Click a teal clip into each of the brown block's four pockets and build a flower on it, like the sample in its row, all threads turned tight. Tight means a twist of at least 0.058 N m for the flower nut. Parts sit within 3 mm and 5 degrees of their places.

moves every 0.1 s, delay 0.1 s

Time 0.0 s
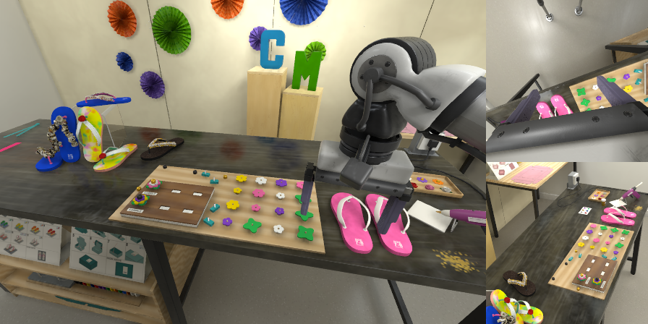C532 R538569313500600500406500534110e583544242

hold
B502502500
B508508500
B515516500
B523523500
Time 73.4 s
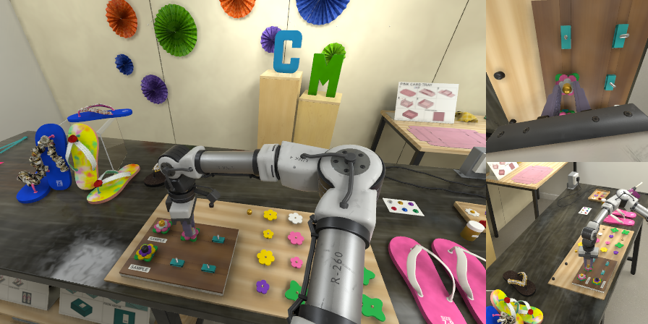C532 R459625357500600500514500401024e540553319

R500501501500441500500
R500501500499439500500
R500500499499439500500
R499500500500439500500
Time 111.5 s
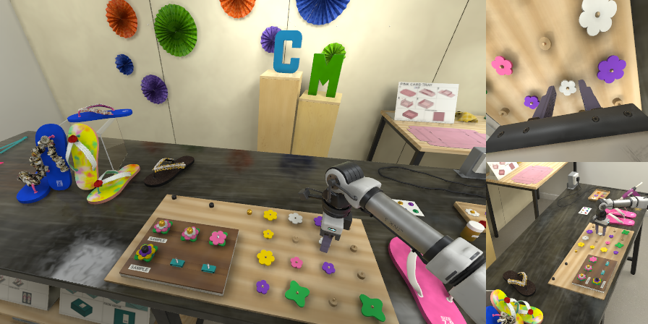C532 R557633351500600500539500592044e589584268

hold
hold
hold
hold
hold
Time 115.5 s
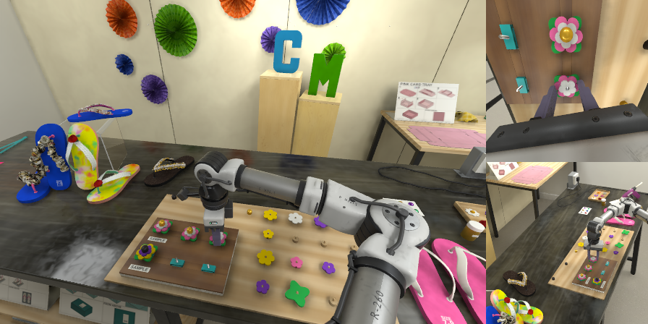C532 R480627353500600500498500600041e560575312

hold
R500493501
R501481502500499500500
R508476511500488500489
R521480528500469500500
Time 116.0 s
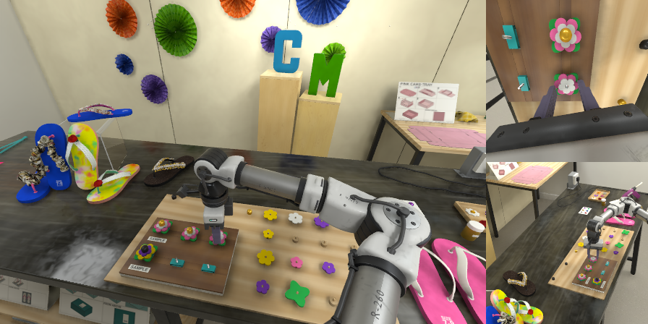C532 R480622353500600500496500600041e560573312

R531488541500455500500
R535495547500449500500
R534500547501449500500
R533503545501450500500
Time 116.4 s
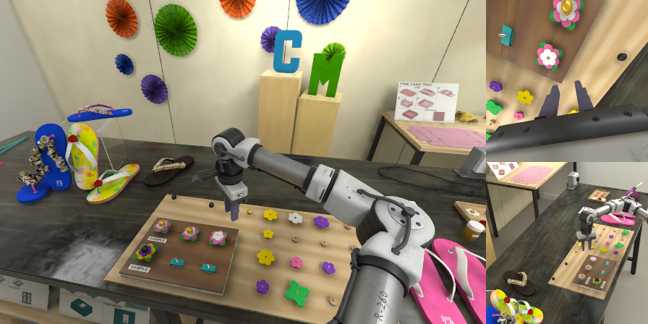C532 R493618370499600500437500578030e560574312

R528507538500458499500
R519513526500472499500
R510517514501484499500
R504517506501492500500
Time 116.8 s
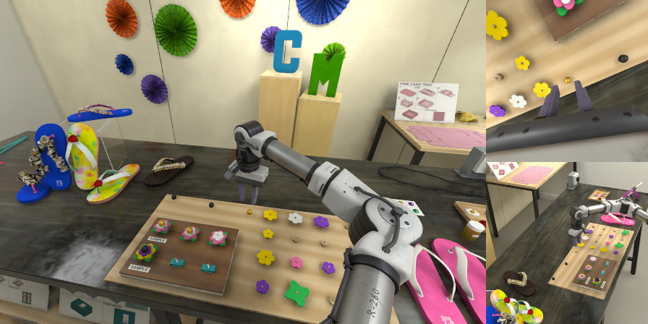C532 R503622383500600499407500537030e558577314

R501513502
R501509501
R500505500
hold
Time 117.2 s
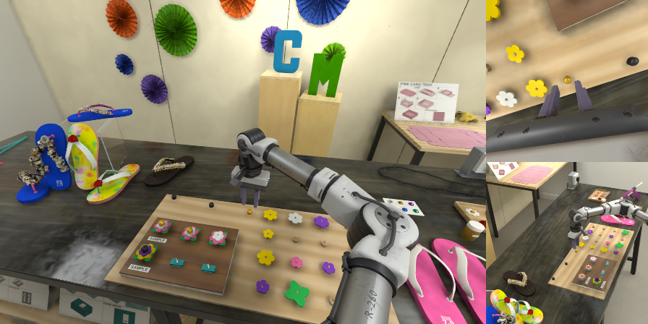C532 R504626385500600500405500532030e558579314

hold
R500500500
hold
R500504500
R499511500
R499517500
